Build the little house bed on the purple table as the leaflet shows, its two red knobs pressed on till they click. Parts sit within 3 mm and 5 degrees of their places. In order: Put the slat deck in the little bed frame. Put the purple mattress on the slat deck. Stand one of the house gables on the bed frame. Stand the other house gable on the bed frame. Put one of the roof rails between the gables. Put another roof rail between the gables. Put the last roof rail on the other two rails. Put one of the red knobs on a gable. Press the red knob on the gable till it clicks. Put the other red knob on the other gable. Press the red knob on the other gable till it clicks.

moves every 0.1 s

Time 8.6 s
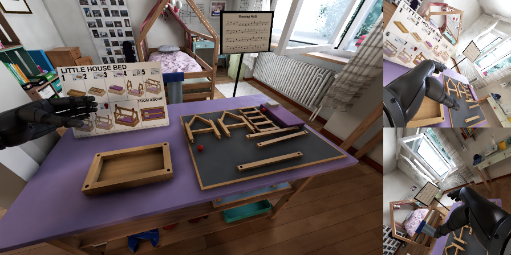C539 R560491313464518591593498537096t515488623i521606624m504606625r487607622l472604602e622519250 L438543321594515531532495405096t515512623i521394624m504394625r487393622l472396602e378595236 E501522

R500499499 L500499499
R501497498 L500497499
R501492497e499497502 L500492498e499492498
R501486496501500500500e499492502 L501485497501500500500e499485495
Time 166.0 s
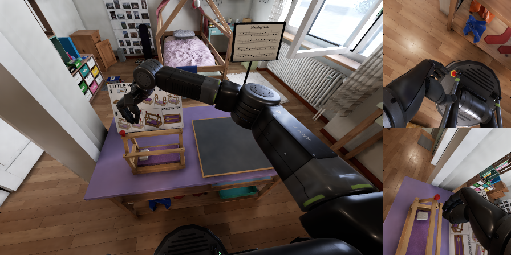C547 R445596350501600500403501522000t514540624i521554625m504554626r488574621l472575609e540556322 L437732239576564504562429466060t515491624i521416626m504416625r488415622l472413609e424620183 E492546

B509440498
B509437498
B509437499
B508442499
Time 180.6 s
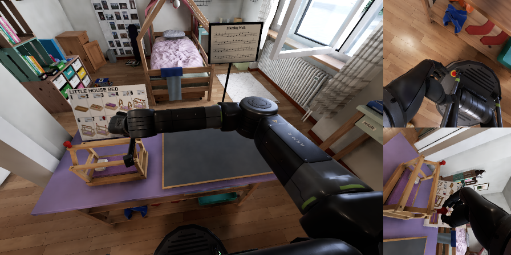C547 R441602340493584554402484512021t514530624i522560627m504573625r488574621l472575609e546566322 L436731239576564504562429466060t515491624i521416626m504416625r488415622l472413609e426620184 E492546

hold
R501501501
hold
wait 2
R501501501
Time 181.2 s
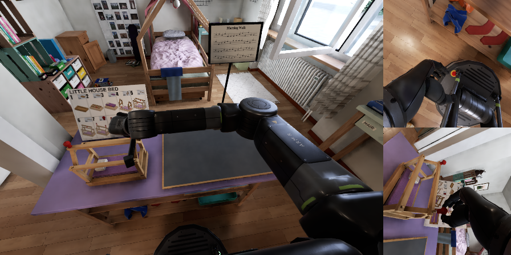C547 R441603340493584555402484512021t514530624i522560627m504573625r488574621l472575609e546566322 L436731239576564504562429466060t515491624i521416626m504416625r488415622l472413609e426619184 E492546

R501503501499500501500
R501505502
R501505502
R501505501
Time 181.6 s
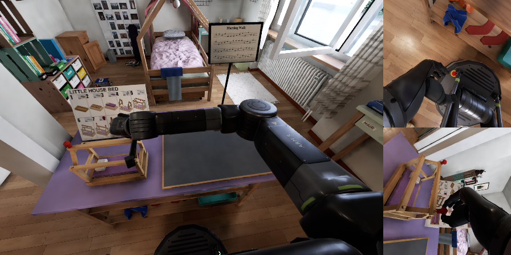C547 R441604340492584554402483512021t514530624i522560627m504573625r488574621l472575609e546568322 L436731239576564504562429466060t515491624i521416626m504416625r488415622l472413609e426619184 E492546

R501505500
hold
R501501501
hold
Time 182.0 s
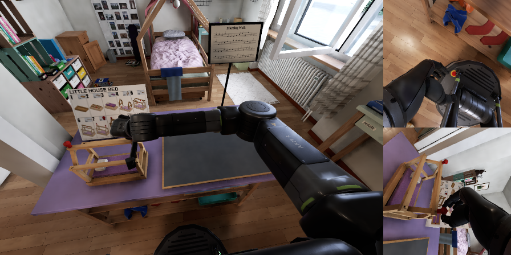C547 R441606340492584554402483512021t514530624i522560627m504573625r488574621l472575609e546569322 L436731239576564504562429466060t515491624i521416626m504416625r488415622l472413609e426619184 E492546

hold
R501502501
R501505501
hold
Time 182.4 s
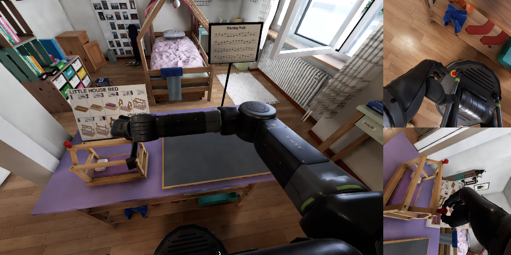C547 R441607340492584554402483512021t514530624i522560627m504573625r488574621l472575609e546569322 L436731239576564504562429466060t515491624i521416626m504416625r488415622l472413609e426619184 E492546

hold
R501500501
hold
hold
Rt499487500i500507500
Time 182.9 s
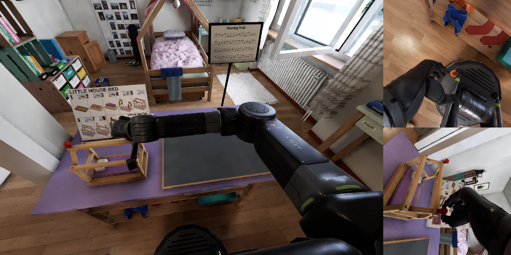C547 R441607340492584554402483512021t514530624i522560627m504573625r488574621l472575609e546569322 L436731239576564504562429466060t515491624i521416626m504416625r488415622l472413609e426619184 E492546

Rt499479499
Rt499480498i499507500
Rt500491499i499509500
Rt501504500
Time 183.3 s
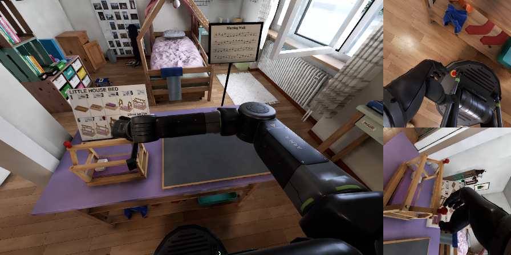C547 R441607340492584554402483512044t513511623i521568626m504573625r488574621l472575609e546570322 L436731239576564504562429466060t515491624i521416626m504416625r488415622l472413609e426620184 E492546

Rt501509501i500505499
Rt501508501
hold
Rt500502500
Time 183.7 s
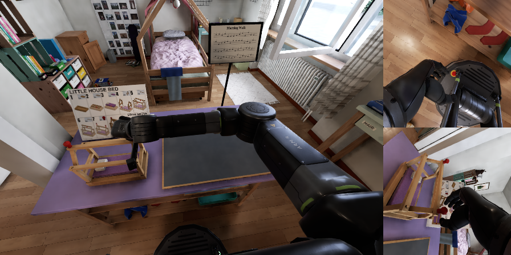C547 R441607340492584554402483512038t514520624i521573625m504573625r488574621l472575609e546570322 L436731239576564504562429466060t515491624i521416626m504416625r488415622l472413609e426619184 E492546

Rt500501500
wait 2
R501492501499500500500
R501485501498500499500
R501484501493500499500
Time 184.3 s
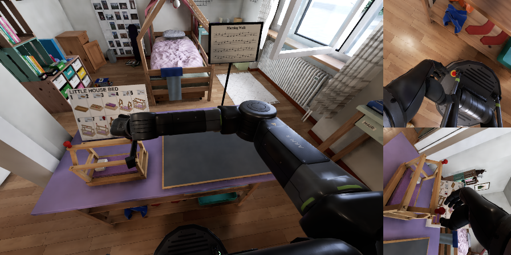C547 R441604340493585553402484512037t514521624i521573625m504573625r488574621l472575609e546568322 L436731239576564504562429466060t515491624i521416626m504416625r488415622l472413609e426619184 E492546

R501490501488500498500
R501493501486500498500
R501495501485500498500e497489501
R501495501485500498500
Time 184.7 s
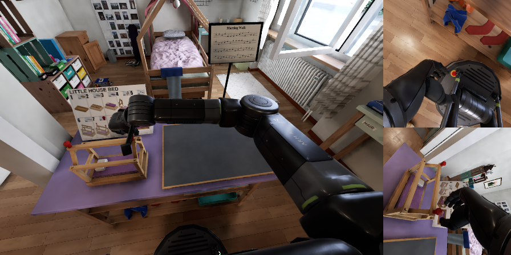C547 R441602340495593537402489515037t514521624i521573625m504573625r488574621l472575609e545564322 L436732239576564504562429466060t515491624i521416626m504416625r488415622l472413609e426620184 E492546

R501495502485500498500
R501496501485500498500
R501495502485500499500
R501496501485500499500
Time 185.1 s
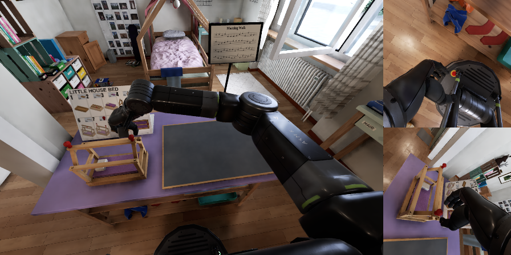C547 R441600339498599517401495516037t514521624i521573625m504573625r488574621l472575609e544562322 L436732239576564504562429466060t515491624i521416626m504416625r488415622l472413609e426620184 E492546

R501496501486500498500
R501497501489500499500
R501498501493500499500
R502499501496500500500
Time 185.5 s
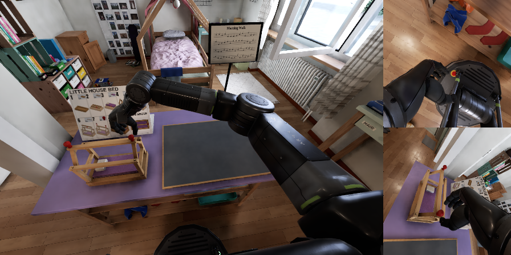C547 R441599339499600501401499517037t514521624i521573625m504573625r488574621l472575609e541563322 L436732239576564504562429466060t515491624i521416626m504416625r488415622l472413609e426620184 E492546

hold
hold
hold
Rt501508500i500493500m500493500
Rt501517501i501493501m499492502
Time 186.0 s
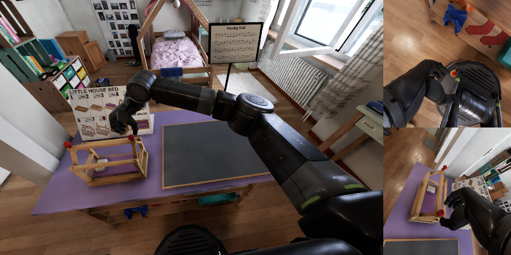C547 R441599339499600500401499517034t514522624i521571626m504571625r488574621l472575609e541563322 L436732239576564504562429466060t515491624i521416626m504416625r488415622l472413609e426620184 E492546

Rt501517500i501493500m499492501
Ri500493501m500492501
Rt501505499i499493500m501490499
Ri499493500m501491499
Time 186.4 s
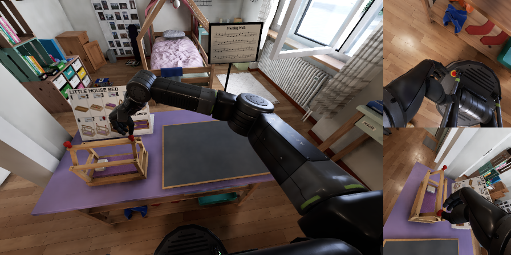C547 R441599339499600500401499517008t516539624i522562627m504560627r488574621l472575609e541563322 L436732239576564504562429466060t515491624i521416626m504416625r488415622l472413609e426620184 E492546

Ri499492499
hold
hold
hold
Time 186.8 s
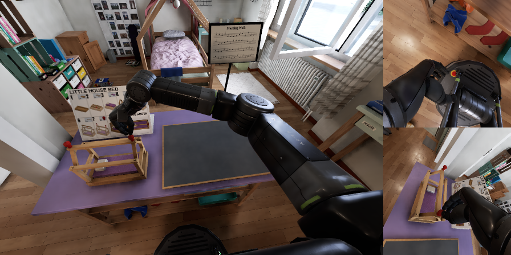C547 R441599339499600500401499517000t516539624i521554626m504555626r488574621l472575609e541563322 L436732239576564504562429466060t515491624i521416626m504416625r488415622l472413609e426620184 E492546

R501505501500500499500
R501510502
R501511502
R501508502500501500500
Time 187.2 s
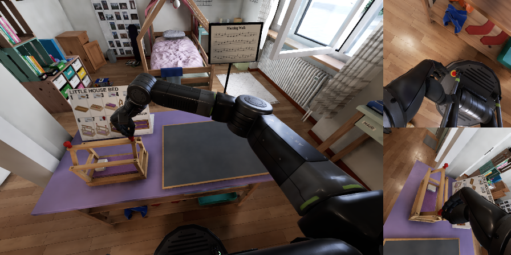C547 R441602339500600500401500517000t516539624i521554626m504554626r488574621l472575609e541564322 L436732239576564504562429466060t515491624i521416626m504416625r488415622l472413609e426620184 E492546

R501507501
R501507500
R501509499m499501500
R501511499t499501500i501500499m499503501
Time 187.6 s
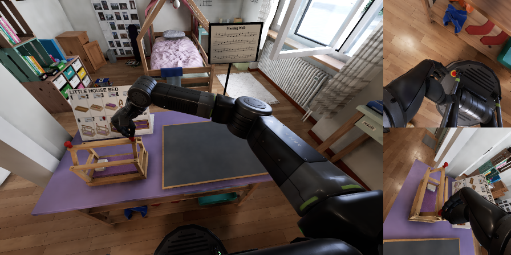C547 R441604339500600501402500518000t516539624i521554626m504553624r488574621l472575609e541565322 L435732239576565504562429466060t515491624i521416626m504416625r488415622l472413609e426620184 E492546

R501513500i501501499m499504502
R502514500t499503500i501502500m500506504
Rt499504499i501501500m501504504
Rt498505498i500499500m502503503
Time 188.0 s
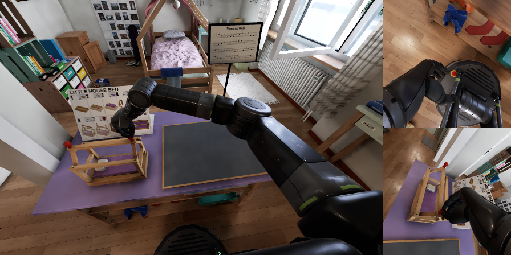C547 R440604340499600501402499518000t516540624i522556625m504555624r488574621l472575609e540566322 L435732239576565504562429466060t515491624i521416626m504416625r488415622l472413609e425620185 E492546

Rt498505498m502501503
hold
Rt496499500i499499500m499500501
R503511499t495499500i498498500m498500502
R503506499t494499501i498496500m497500503
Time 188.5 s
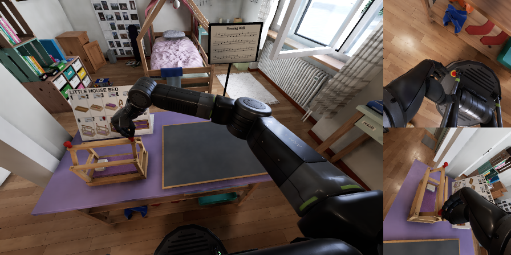C547 R440604340499600501402499518000t515539624i521555625m504554624r488574621l472575609e541566322 L435732239576565504562429466060t515491624i521416626m504416625r488415622l472413609e425620184 E492546

R503500500t495501500m498500503
R502493500t497504499m499502503
R501491500t499507497i501499499m502504502e499491501
R501492500t501504498i502503500m502502499
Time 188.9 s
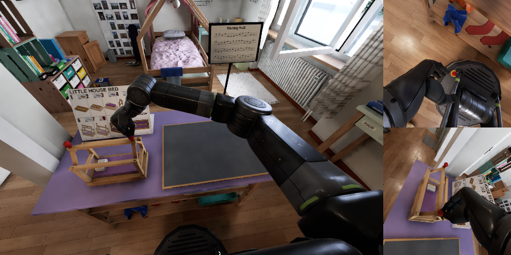C547 R441602339500600500402500518000t510541624i520551625m502555627r488574621l472575609e541564321 L436732239576564504562429466060t515491624i521416626m504416625r488415622l472413609e426620184 E492546

Rt502500500i501503500m502500498
Rt502497501
hold
R501499501t503496501i500502500m500501500r499494501l500494500
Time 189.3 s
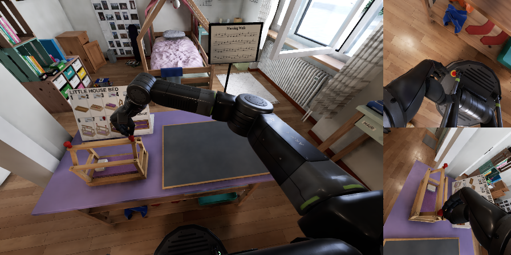C547 R441602339500600500402500518000t512540624i521554625m504555625r488574621l472575609e541563322 L436732239576564504562429466060t515491624i521416626m504416625r488415622l472413609e426620184 E492546

R503488498501500500500t503491501i500508500m500507500r499490501l500489500
R507472493502500501500t502487500i500513500m500513500r500495500l500496500
R516470481507500503500t501483500i500517500m500516500r500505499l501506500
R528480466512500505500t500482500i500518500m500517500r500513499l500513500
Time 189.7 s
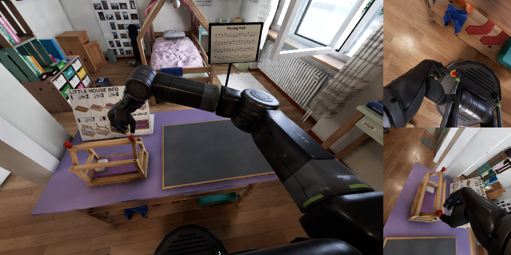C547 R444594336499600504402498518024t515528624i521567625m504567625r487568622l472570609e545559323 L436732239576564504562429466060t515491624i521416626m504416625r488415622l472413609e426620184 E492546

R536491456514499506500t500481500i500518500m500516500r500515500l500517500
R537495454514499507500t500482500i500517500m500518500r500517500l501514500
R530497462512500506500
R521498471509500504500
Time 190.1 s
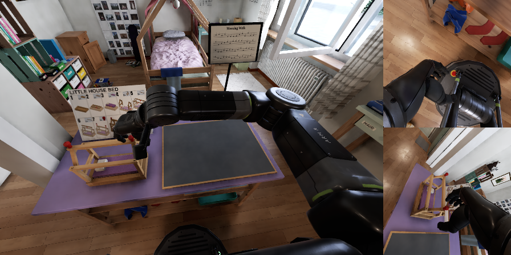C547 R457591319489596524402485516066t515506624i521588625m504587625r487588622l473589609e561560324 L435732239576564504562429466060t515491624i521416626m504416625r488415622l472413609e425620184 E492546

R512499485505500502500l500503499
hold
R502500500
hold
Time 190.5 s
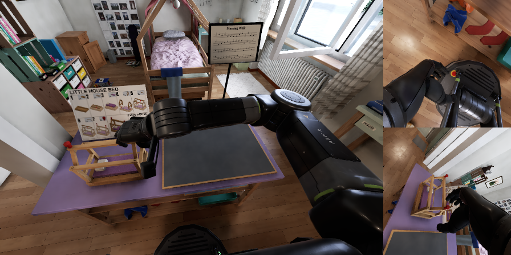C547 R460590315487595529403483515070t515504624i521589625m504590625r487590621l473591608e563561323 L435732239576564504562429466060t515491624i521416626m504416625r488415622l472413609e425620184 E492546

hold
hold
hold
hold
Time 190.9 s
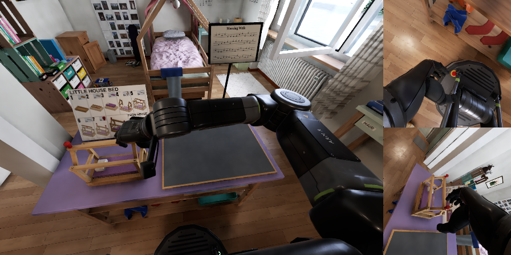C547 R460590315488595529403483515070t515504624i521589625m504590625r487590621l473592608e563561323 L435732239576564504562429466060t515491624i521416626m504416625r488415622l472413609e425620184 E492546

hold
hold
hold
hold
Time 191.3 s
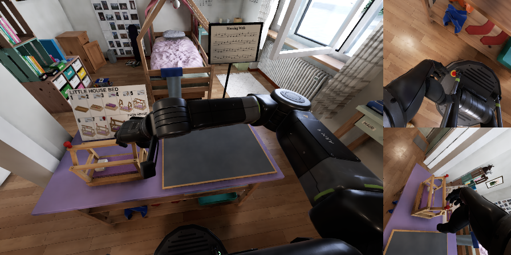C547 R460590315488595528403483515070t515504624i521589625m504590625r487590621l473592608e563561323 L435732239576564504562429466060t515491624i521416626m504416625r488415622l472413609e425620184 E492546

done
